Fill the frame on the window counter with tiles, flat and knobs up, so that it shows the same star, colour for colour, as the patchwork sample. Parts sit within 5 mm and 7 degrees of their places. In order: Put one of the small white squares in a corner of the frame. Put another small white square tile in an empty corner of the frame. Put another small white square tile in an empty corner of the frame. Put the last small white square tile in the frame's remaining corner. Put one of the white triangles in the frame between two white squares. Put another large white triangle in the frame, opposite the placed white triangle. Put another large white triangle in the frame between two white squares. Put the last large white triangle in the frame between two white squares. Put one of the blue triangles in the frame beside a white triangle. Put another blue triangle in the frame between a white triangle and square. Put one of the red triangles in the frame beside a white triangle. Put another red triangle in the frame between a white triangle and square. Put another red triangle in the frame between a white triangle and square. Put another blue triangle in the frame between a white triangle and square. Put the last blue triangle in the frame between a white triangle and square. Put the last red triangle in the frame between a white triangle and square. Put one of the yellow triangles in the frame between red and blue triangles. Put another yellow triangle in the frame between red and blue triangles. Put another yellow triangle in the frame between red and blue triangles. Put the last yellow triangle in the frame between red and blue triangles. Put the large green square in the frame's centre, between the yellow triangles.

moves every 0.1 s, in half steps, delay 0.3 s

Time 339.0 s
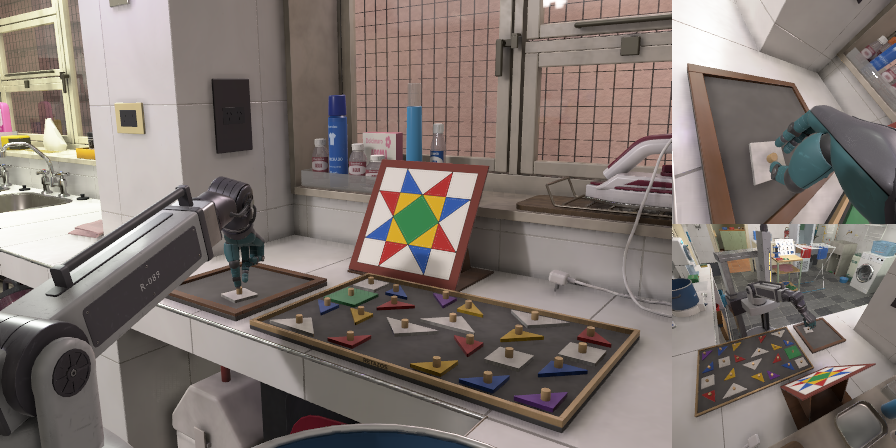C512 R443595561500600500503500600022t515530622i524566623m506566623r491532578l481532570e437551512

hold
hold
R504500499
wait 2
R500510500
R500520500t500501501i500496500m500498500
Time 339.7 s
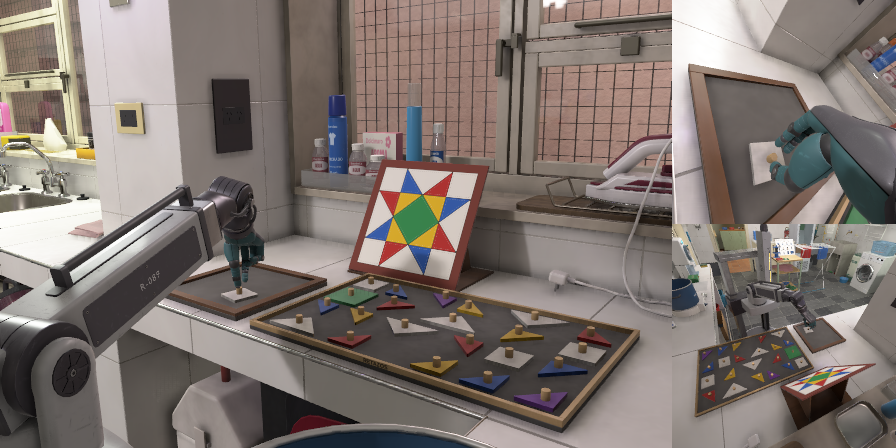C512 R444595561500600500502500600022t515530622i524566623m506566623r491532578l481532570e437551512

R502522501t500504500i500493499m500495500
R502516501t500505500m500495500
R502508501t500505500i500495499m500495500
Rt500504500i500495499m500495500
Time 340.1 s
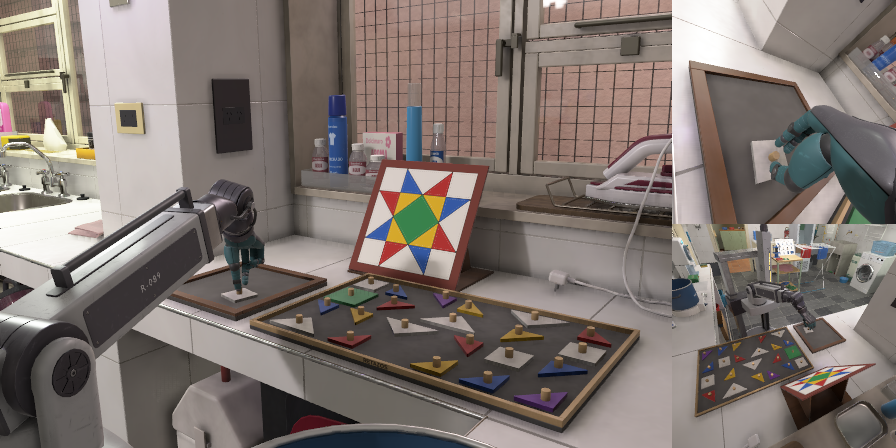C512 R443598561500600500502500600020t515530622i524564623m506565623r491532578l481532570e437554511

Rt500504500i500495499m500495500
Rt500499500i499500500m500495500
Rm500495500
Rt500503499i499498499m500499499
